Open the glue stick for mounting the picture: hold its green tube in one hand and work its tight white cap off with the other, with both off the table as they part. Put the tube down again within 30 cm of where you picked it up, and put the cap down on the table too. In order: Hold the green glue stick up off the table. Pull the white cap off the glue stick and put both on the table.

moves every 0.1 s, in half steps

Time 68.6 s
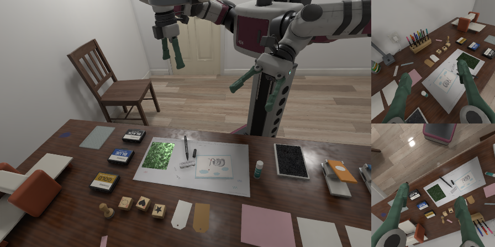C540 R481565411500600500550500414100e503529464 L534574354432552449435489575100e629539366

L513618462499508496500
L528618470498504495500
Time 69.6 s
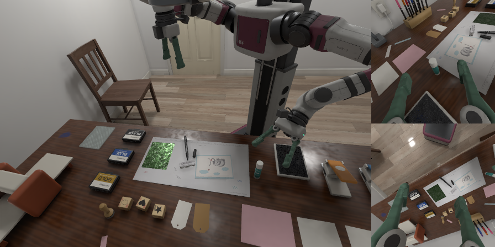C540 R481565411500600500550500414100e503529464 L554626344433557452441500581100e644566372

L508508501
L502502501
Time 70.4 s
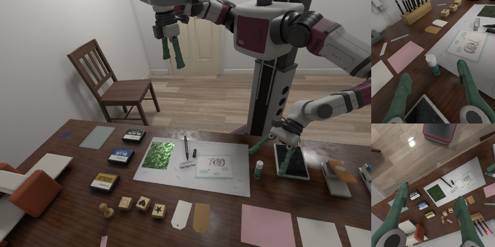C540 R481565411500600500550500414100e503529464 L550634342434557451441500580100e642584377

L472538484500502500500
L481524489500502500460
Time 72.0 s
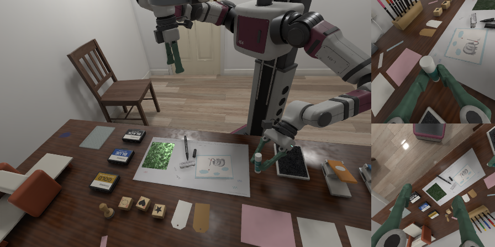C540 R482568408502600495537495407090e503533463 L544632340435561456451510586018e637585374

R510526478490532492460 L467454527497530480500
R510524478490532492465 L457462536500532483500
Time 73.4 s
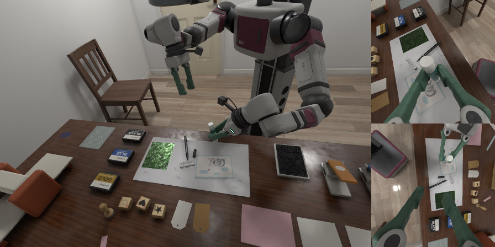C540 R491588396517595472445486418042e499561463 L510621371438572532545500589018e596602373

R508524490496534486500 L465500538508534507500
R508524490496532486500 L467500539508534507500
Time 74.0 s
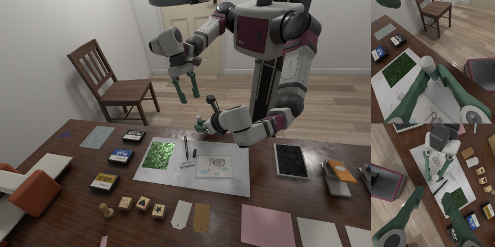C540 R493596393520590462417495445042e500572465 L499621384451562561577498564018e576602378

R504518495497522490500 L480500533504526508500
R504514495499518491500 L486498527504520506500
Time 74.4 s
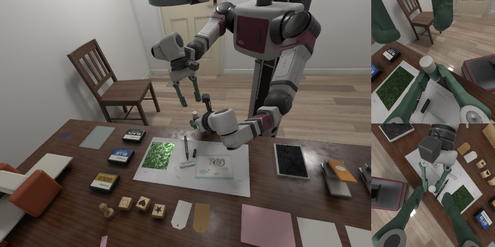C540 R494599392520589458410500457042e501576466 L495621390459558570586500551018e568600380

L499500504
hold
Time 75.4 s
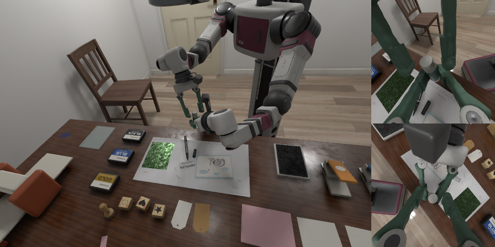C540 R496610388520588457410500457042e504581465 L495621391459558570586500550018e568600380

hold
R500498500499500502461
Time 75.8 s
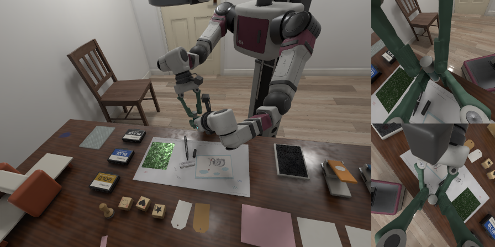C540 R496610388519588457410499457021e505581465 L495621391459558570586500550018e568600380

hold
R500498500 L501502498
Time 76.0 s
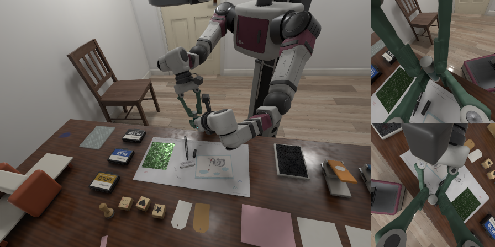C540 R496610388519588457410499457020e505581465 L495621391459558570586500550018e568600380

R500494500
R499490502 L500506500
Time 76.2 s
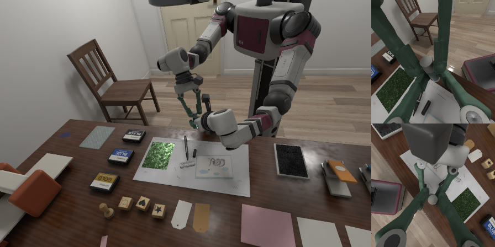C540 R496610388519588457410499457019e505581465 L495620391459558571586500550018e568600380

R501486503 L500510500
R501478503 L501516498
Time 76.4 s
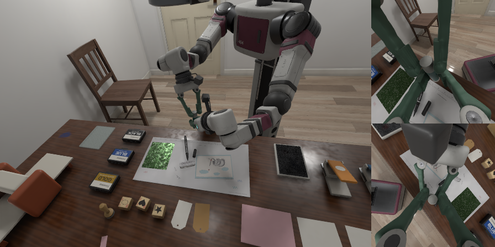C540 R496609388519588457410499457019e505581465 L495621391459558570586500550018e568600381

R498476506 L500514500
R491486520 L500510500
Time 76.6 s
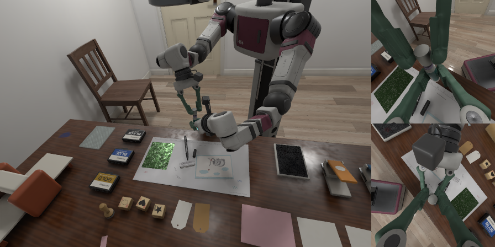C540 R496607388519588457410499457019e504580465 L495623390459558570586500550018e568601381

R486490533 L500506500
R491496526 L499502502
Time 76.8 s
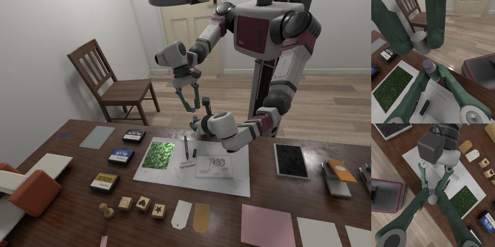C540 R495605392519588457410499457019e503582467 L495624390459558570586500550018e568601381

R496498511
hold
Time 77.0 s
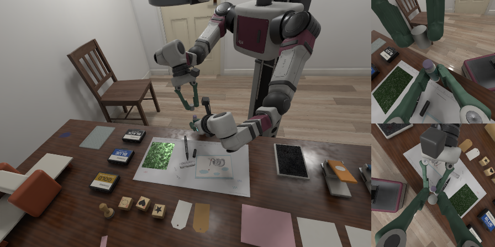C540 R494605394519588457410499457019e502583468 L495624391459558570586500550018e568601381

R501500498
R503502499 L501500496
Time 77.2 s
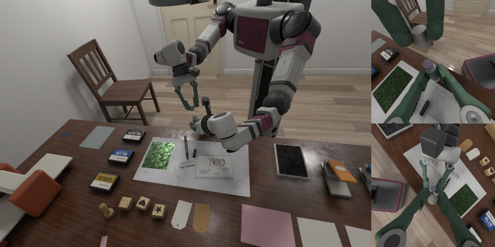C540 R494605393519588457410499457019e502583468 L495624390459558570586500550018e568601381

R511504498501496498500 L502500482501492498500
R523508495501490496500 L503498461499482497500
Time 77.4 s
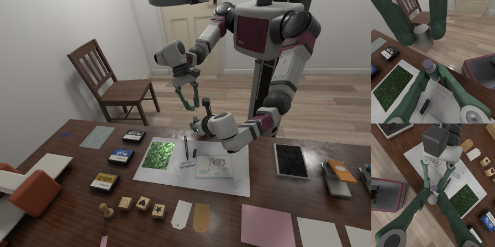C540 R495605393521588457410500456019e503583468 L495624389457558569585500553018e569601380

R528522493501488496500 L506498443497472497500
R527540495502488494500 L508498429497466497500
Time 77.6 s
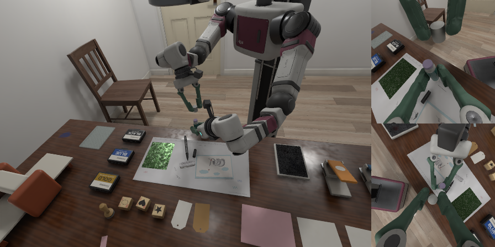C540 R498607393524588459412501452019e504583467 L496624383451559564579499561018e572600378

R522554497502488494500 L512498426498464499500
R513560498501490496500 L512498424498464499500
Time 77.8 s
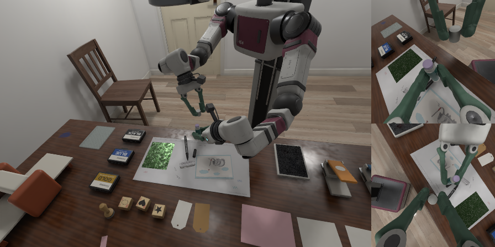C540 R500612392527588460414503449019e506585467 L497624376446560559573499569018e576600376

R510562501501490498500 L512498424497462497500
R508560501501490498500 L512498424496462499500
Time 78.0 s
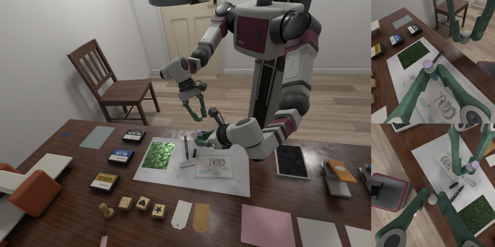C540 R502620392530588463417505445019e507587467 L498623366437561548559499580018e581599374

R506556502500492500500 L514498424497464501500
R504552501499494502500 L514498424498464499500
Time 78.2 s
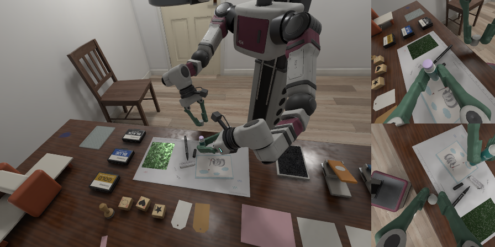C540 R502627392532588464419505442019e507588467 L500623357431561538548500588018e585598372

R502550501499496504500 L516500425498462499500
R500546500499496504500 L517500428497462501500
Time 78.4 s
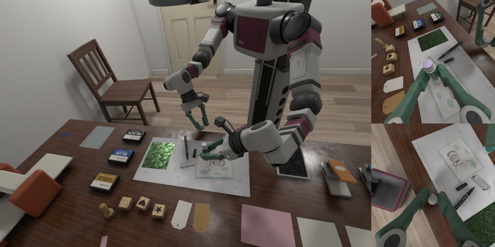C540 R503631392532588464420505441019e508590468 L501623351428562530538500592018e588597371

R500540500499496504500 L517500428499462504500
R500534500497496503500 L519502428499462504500
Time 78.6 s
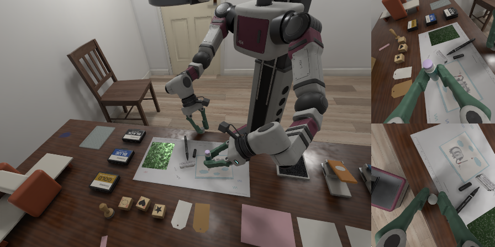C540 R503636392531588464421503439019e509590468 L503623343424562519524501597018e591597370

R500530500497498503500 L519506428499462504500
R500526500499500504500 L519508430497464503500
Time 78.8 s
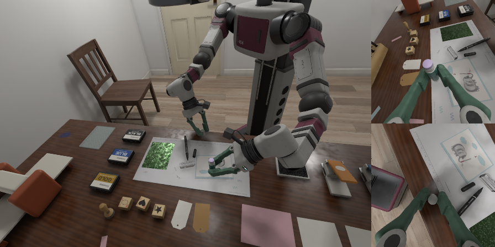C540 R503641392530588463421501438019e509591468 L506624333420560505507501600018e594597369

R500522500 L519514435497464503500
R500518500499502502500 L520520439498464506500
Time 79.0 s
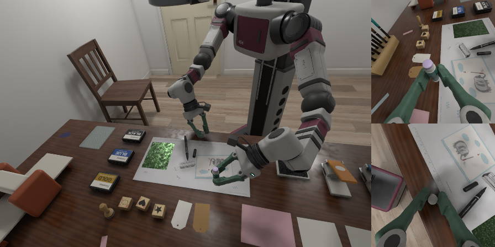C540 R503643392529588463421501438019e509592468 L508625325420559493493502600018e596597369

R499512502 L517526447500466506500
R499508502500502500500 L513534458501468504500
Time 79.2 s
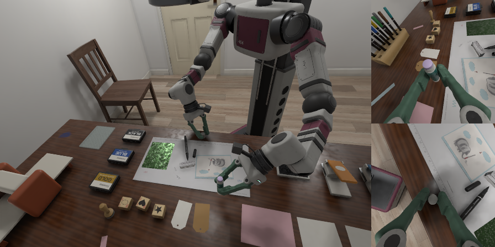C540 R503645392528588463421500439019e510592468 L510628319420557483480502598018e597598370

R500506500 L506538470501472503500
R500502500 L503540480501478503500
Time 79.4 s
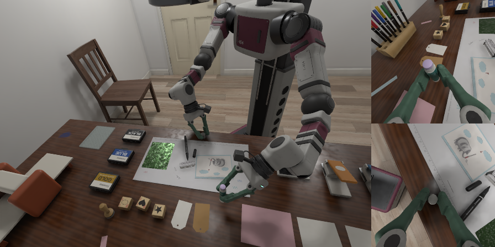C540 R503645392528588463420500439019e510592468 L511632315421556475470501595018e596600371

L503540486502482501500
L503536492502486501500
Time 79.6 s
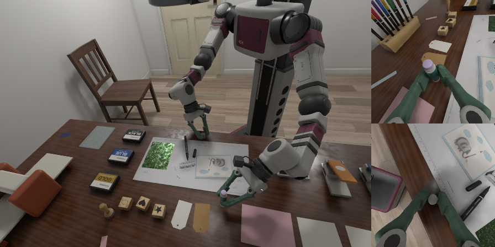C540 R503645392528588463420500439019e510592468 L511636314423556470463500593018e595601373

L501528498503492499500
L502522501501496498500
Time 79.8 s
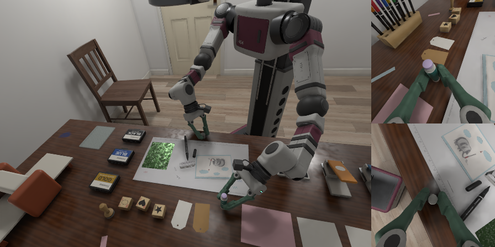C540 R503645392528588463420500439019e510592468 L511640313424556467460499592018e595603374

L500510500501498498500
hold
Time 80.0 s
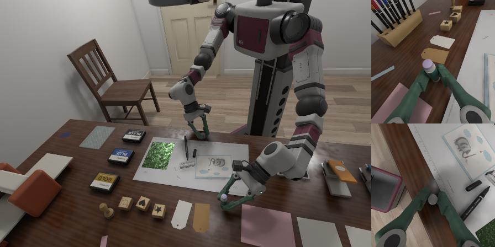C540 R503645392528588463420500439019e510592468 L511640313425557467459499591018e594603374

hold
R500502500500500500522 L500504500500500500523
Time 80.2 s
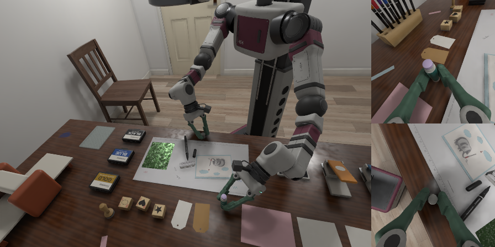C540 R503645392528588463420500439019e510592468 L511640313425557467459499591018e594603374

R499500502 L502500501
R496486505 L509490503
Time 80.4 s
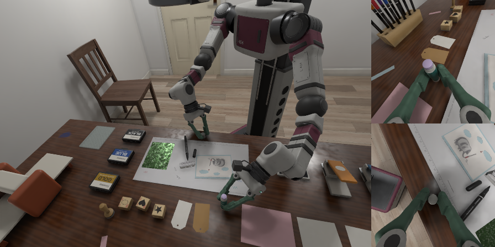C540 R503645392528588462420500439019e510593469 L511640313425556466459499591018e595603374

R493466508 L519474507
R489444513 L529456513
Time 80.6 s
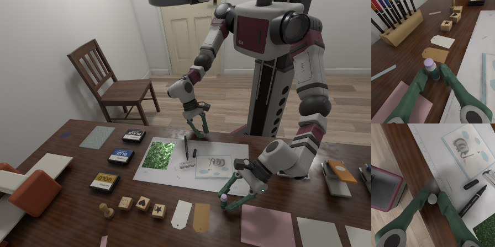C540 R502642393528588463420500439024e510594469 L513638314425557466459499591033e598603373

R489432519 L536446517
R486424521 L538440518
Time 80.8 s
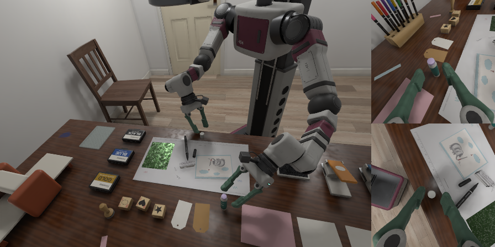C540 R501634395528588462420500440041e509594470 L517632316425557466458499591041e605601372

R487424519 L536438517
R488434515 L529444515
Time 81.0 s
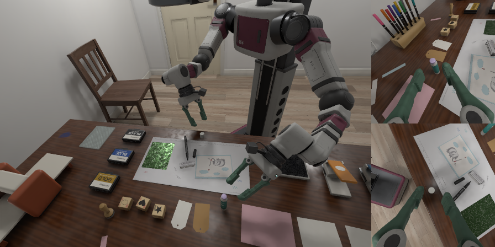C540 R499626397528588462420500440041e507593471 L522625318425557466458500591041e612597370

R492450512 L520456509
R496472505 L511476506
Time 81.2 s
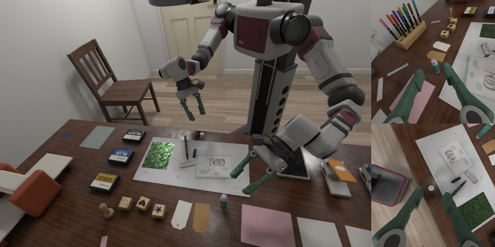C540 R498620399528588462420500440041e506592471 L524620319425557466459500591041e616593369

hold
R500500500
